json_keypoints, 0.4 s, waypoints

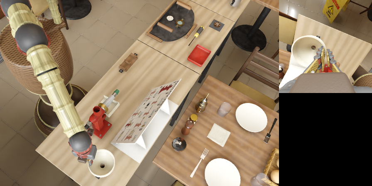R 751 -119 141, -1 -1 -100, -77 -64 1, 6. Base. Camera 1095 -172 1328, -35 35 -87, 63 77 5
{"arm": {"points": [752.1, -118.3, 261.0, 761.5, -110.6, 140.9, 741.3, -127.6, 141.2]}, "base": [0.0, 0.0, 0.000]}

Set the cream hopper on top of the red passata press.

{"arm": {"points": [719.5, -90.1, 328.9, 724.6, -81.6, 208.9, 715.3, -99.3, 208.9]}}
